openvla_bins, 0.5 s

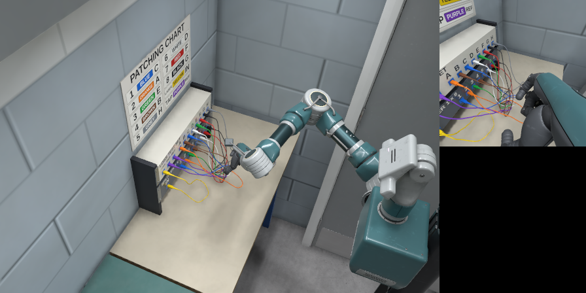R 27 55 1399, -55 44 71, 32 -67 67, 33, tips 15 14 109, 15 81 110, 7 44 74, -10 41 66, -22 40 59. Base. Camera 1345, 4 -69 -72

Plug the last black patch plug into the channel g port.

done
